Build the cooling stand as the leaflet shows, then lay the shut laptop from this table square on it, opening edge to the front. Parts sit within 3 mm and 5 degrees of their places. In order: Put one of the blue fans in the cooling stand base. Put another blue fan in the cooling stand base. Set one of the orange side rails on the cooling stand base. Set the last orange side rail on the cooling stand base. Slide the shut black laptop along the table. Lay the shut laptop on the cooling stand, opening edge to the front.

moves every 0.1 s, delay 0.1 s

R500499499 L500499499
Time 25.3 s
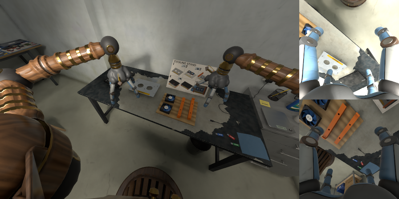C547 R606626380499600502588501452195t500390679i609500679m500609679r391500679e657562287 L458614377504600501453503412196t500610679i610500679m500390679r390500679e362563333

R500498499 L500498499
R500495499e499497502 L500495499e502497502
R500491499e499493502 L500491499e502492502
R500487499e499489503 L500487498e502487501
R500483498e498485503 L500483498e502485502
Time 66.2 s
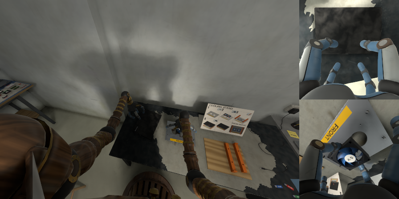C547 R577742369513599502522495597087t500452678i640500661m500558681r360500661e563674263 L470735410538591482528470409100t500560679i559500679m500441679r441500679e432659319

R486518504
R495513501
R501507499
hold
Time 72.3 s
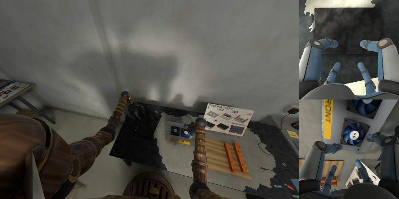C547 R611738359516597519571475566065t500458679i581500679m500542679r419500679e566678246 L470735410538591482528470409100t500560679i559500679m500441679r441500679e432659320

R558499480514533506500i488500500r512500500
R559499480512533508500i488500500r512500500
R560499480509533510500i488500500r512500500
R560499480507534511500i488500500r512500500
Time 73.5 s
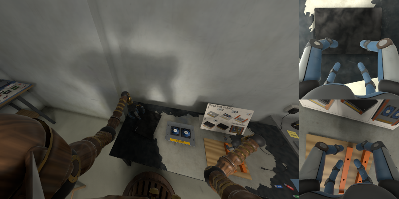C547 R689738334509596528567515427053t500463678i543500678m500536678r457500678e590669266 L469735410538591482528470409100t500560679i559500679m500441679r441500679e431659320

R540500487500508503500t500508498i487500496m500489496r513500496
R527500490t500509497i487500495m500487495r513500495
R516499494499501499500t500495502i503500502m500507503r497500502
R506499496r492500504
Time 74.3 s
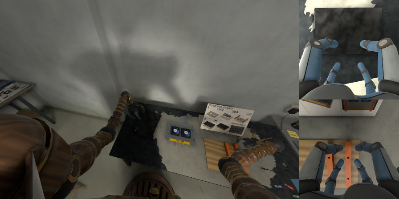C547 R709739327506596527554519418058t500461679i539500678m500539679r461500679e607659273 L469735410538591482528470409100t500560679i559500679m500441679r441500679e431659320

hold
R498498500
hold
hold
hold
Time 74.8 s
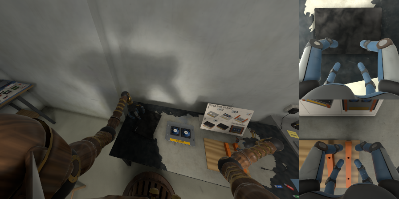C547 R708739328506596527554519418059t500460679i539500678m500539679r461500679e606660273 L469735410538591482528470409100t500560679i559500679m500441679r441500679e431659320

R499503501497500501500
R499507503493500502500
R499510505488500503500
R499511506484500503500
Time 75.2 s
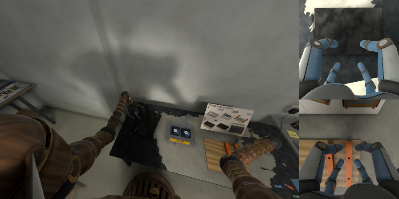C547 R708742328504598520553514417059t500460679i539500678m500539679r461500679e609658275 L469735410538591482528470409100t500560679i559500679m500441679r441500679e431659320

R499512506485501503500
R500513504489501502500
R499515501
R498515499
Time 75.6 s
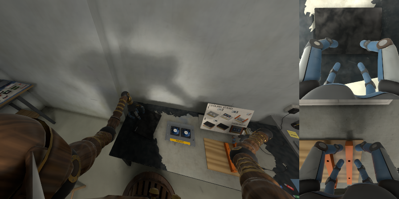C547 R708750330500600500552500415059t500460679i539500678m500539679r461500679e621645282 L469735410538591482528470409100t500560679i559500679m500441679r441500679e431659319

R498513499
R499509500
R499504500
hold
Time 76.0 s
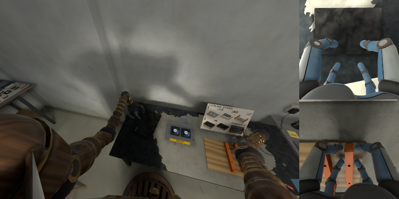C547 R708755330500600501552501415059t500460679i539500678m500539679r461500679e625643282 L469735410538591482528470409100t500560679i559500679m500441679r441500679e431659319

hold
hold
hold
hold
R498498498
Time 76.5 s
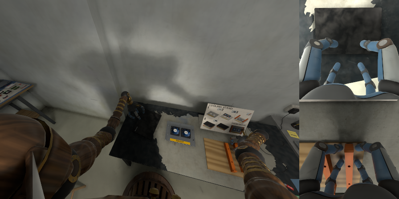C547 R708755330500600501552501415059t500460679i539500678m500539679r461500679e625643282 L469735410538591482528470409100t500560679i559500679m500441679r441500679e431659319

hold
hold
hold
Rt500505500i496500500m500495500r505500500
hold
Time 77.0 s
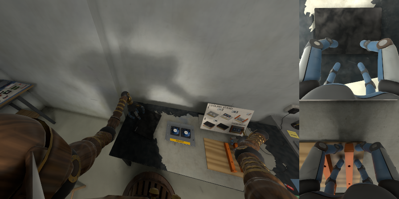C547 R708755330500600501552501415057t500462679i539500679m500539679r461500679e624643282 L469735410538591482528470409100t500560679i559500679m500441679r441500679e431659319

Rt500505500i496500500m500495500r505500500
Rt500505500i496500500m500495500r505500500
Rt500505500i496500500m500495500r505500500
Rt500505500i496500500m500495500r506500500
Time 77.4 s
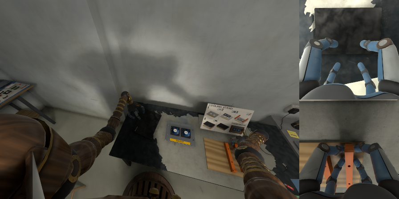C547 R708755330500600501552501415044t500469679i534500679m500532679r468500679e624643282 L469735410538591482528470409100t500560679i559500679m500441679r441500679e431659319

R498498499t500505500i496500500m500495500r506500500
Rt500499500i496500501m500499500r506500500
R498498499t500503499i497500499m500495498r505500498
Rt500509496i489500495m499486494r512501494
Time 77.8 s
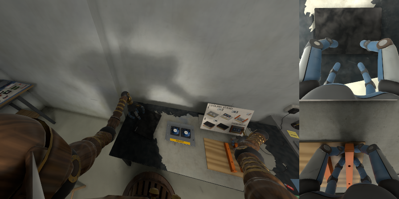C547 R708755330500600501552501415041t500470679i531500680m501531680r472499680e624643282 L469735410538591482528470409100t500560679i559500679m500441679r441500679e431659319

Rt500515493i481499490m499479489r519501489
Rt500515492i479499489m498478488r521502488
Rt500513493i482496490m496480489r518504490
Ri485492492m493484492r516507492
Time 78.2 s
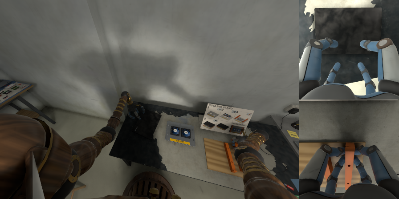C547 R708755330500600501552501415031t500475677i526505676m504525677r477496677e624643282 L469735410538591482528470409100t500560679i559500679m500441679r441500679e431659319

Ri485491492
Ri485490492m492484492r516508492
hold
R498494499i485488492r516509491
R498487499
R497477499i485487492m491484492r516510491
R495467499
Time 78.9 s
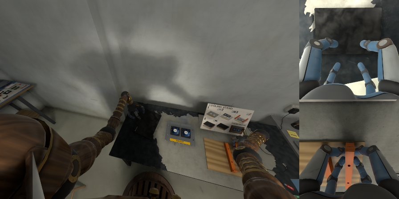C547 R708753330500600501552501415031t500475677i526504676m504525677r476496677e622645282 L469735410538591482528470409100t500560679i559500679m500441679r441500679e431659319

R485467499499498500500i485485492m490483492r516511491
R470474498499496500500
R456483498500493500500i485484492m489483492r516512491
R445491498501486500500
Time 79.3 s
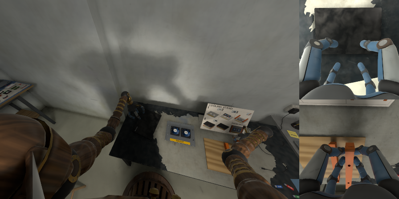C547 R702740330501600501555500416031t500474677i526504676m504525677r476497677e609654281 L469735410538591482528470409100t500560679i559500679m500441679r441500679e431659319

R440497497501478499500m488484491r516513491
R441499497501471499500
R445499497500468499500t501512494m487484491r517514491
R448499498500466498500
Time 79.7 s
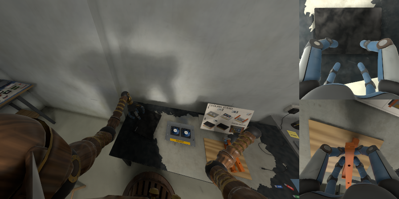C547 R678737329503600504578500437031t500474677i526504676m504525677r476497677e589668268 L470735410538591482528470409100t500560679i559500679m500441679r441500679e431659319

R449500498500466498500
R449500499500466498500t501512494m486484491r517515490
R449499500500466498500
R450499501500466498500
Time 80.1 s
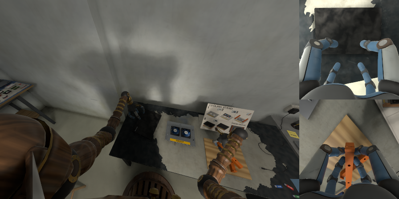C547 R656737329506600506598495483031t500474677i526504676m504525677r476497677e576676253 L470735410538591482528470409100t500560679i559500679m500441679r441500679e431659320

R450500502500466498500t501513494i485485492m485483491
R450501504499466497500
R451501505498466497500
R452500506498466497500
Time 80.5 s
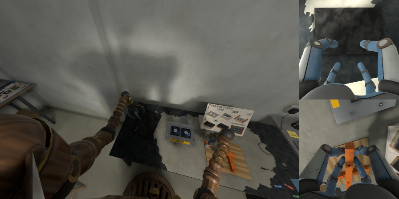C547 R632737331507599509591490539031t500474678i526504676m504525677r476497677e568679238 L470735411538591482528470409100t500560679i559500679m500441679r441500679e431659320

R452500507498467498500
R452501508497467498500
R453501509497467498500
R454501510497467499500t501513493
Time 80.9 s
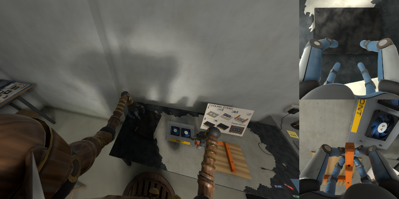C547 R614737334507599509565489575031t500474678i526504676m504525677r476497677e565679234 L470735411538591482528470409100t500560679i559500679m500441679r441500679e432659320

R454501511497467499500
R454502512497466499500
R454502514497466499500
R454502515497467500500
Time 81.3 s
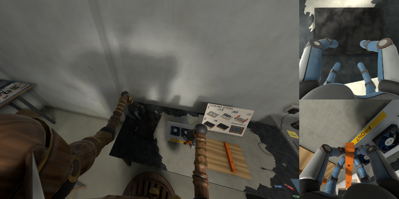C547 R593738339505600507519492598031t500474677i526504676m504525677r476497677e564679234 L470735411538591482528470409100t500560679i559500679m500441679r441500679e432659320

R453502515497467500500t501513493m485483490
R450503516498468500500t501513493
R447502518498471500500t501513493
R446503518498476501500t501513493
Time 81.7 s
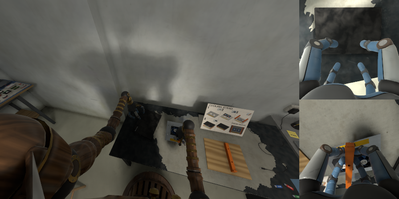C547 R572740346503600504469497595031t500474677i526504676m504525677r476497677e563679239 L470735411538591482528470409100t500560679i559500679m500441679r441500679e432659320

R449504517499483501500t501513493
R458509514500490501500t501513493
R470512510500495501500t501513493
R485512505t501513493r517514490
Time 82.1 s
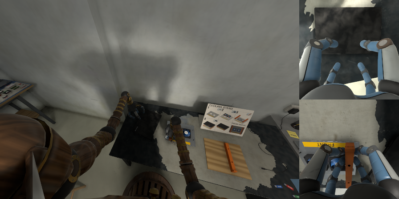C547 R551743354502600502444500583031t500475677i526504676m504525677r476497677e561678248 L470735410538591482528470409100t500560679i559500679m500441679r441500679e432659320

R495510500t501513493
R500505499t502513493
Rt502513493
Rt502513493
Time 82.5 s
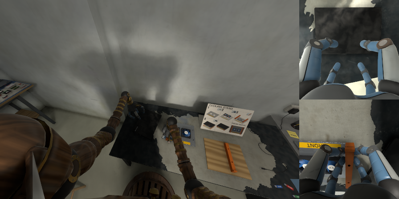C547 R546747355501600502443500582031t500475677i526504676m504525677r476497677e560677251 L470735410538591482528470409100t500560679i559500679m500441679r441500679e432659319

Rt502513493
R500499499501500500500t502513493
Rt502513493
R501501499501501500500t502513493
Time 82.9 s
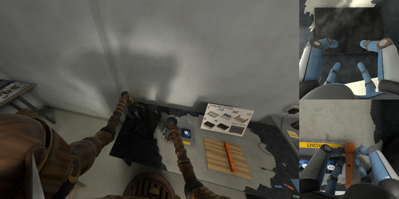C547 R546747356501600502443499582031t500475677i526504676m504525677r476497677e560677250 L470735410538591482528470409100t500560679i559500679m500441679r441500679e432659320

R503503499501501501500t502513493
R503504499501501501500t502513493
R503504500t502513493
R502505500501501500500t502513493
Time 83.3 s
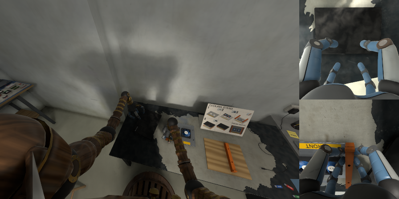C547 R547749356500600503444498583031t500475677i526504676m504525677r476497677e560677250 L470735410538591482528470409100t500560679i559500679m500441679r441500679e432659320

R501505499t502513493
R500505498t502513493
R500504499501500500500t502513493
R500504499t502513493
